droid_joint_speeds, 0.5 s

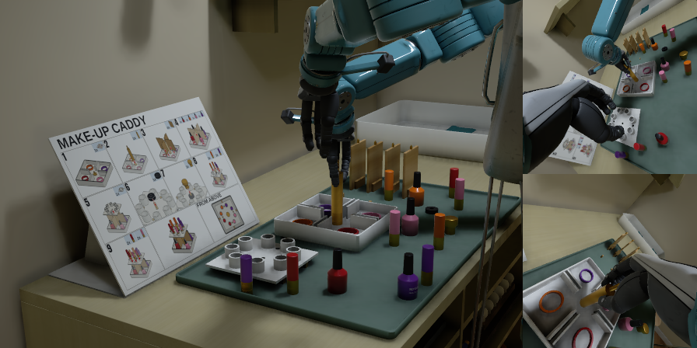R joints 60 -18 -89 40 38 -103 139, 456 1 120, 0 0 -100, 22 -98 0, 16, tips 14 30 124, 25 61 125, 6 62 126. L joints 66 82 -84 130 69 -41 8, 356 260 258, 0 0 -100, -71 71 0, 35, tips 15 -22 124, 24 -72 125, 6 -72 125. Torso joints 468. Base. Camera -208 1301 562, 52 -80 -28, -84 -54 -2

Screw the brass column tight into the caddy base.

[0.00, 0.07, -0.04, 0.15, -0.03, 0.00, -0.05, 0.75, -0.004, -0.024, 0.004, 0.003, 0.016, 0.003, 0.000, 0.018, 0.003, 0.00, 0.00, 0.00, 0.00, 0.00, 0.00, 0.00, 0.63, 0.000, 0.000, 0.000, 0.000, 0.000, 0.000, 0.000, 0.000, 0.000, 0.000, 0.000, 0.000, 0.000]
